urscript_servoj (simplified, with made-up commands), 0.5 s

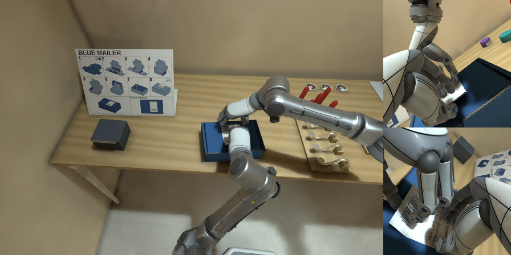R joints 77 16 -65 81 85 -58 -19, 626 192 91, 5 3 -100, -5 100 2, 38, tips 14 23 134, 24 77 135, 6 78 135, -12 79 132. L joints 13 14 -30 136 -19 -88 33, 556 173 100, 44 3 -90, -90 -3 -44, 18, tips 16 -34 133, 25 -67 135, 6 -69 135, -11 -70 131. Torso joints 597. Base. Camera 139 299 743, 58 7 -81, 10 -99 -1
right: servoj([1.3395, 0.2781, -1.1269, 1.4133, 1.4791, -1.0159, -0.3386])
right: rq_move(160)
right: set_thumb([0.014, 0.023, 0.134])
right: set_index([0.024, 0.077, 0.135])
right: set_middle([0.006, 0.078, 0.135])
right: set_ring([-0.012, 0.079, 0.132])
left: servoj([0.2253, 0.2436, -0.5188, 2.3661, -0.3369, -1.5364, 0.5835])
left: rq_move(211)
left: set_thumb([0.016, -0.034, 0.133])
left: set_index([0.025, -0.067, 0.135])
left: set_middle([0.006, -0.069, 0.135])
left: set_ring([-0.011, -0.070, 0.131])
set_torso([0.597])
set_base([0.000, 0.000, 0.0000])

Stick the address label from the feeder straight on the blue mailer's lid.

right: servoj([1.3252, 0.2807, -1.1277, 1.4106, 1.4799, -1.0070, -0.3539])
right: rq_move(128)
right: set_thumb([0.012, 0.010, 0.135])
left: servoj([0.2452, 0.2307, -0.5090, 2.3842, -0.3036, -1.6133, 0.5699])
left: rq_move(202)
left: set_thumb([0.016, -0.032, 0.135])
left: set_index([0.025, -0.070, 0.135])
left: set_ring([-0.011, -0.071, 0.131])
set_base([0.000, 0.000, -0.0002])
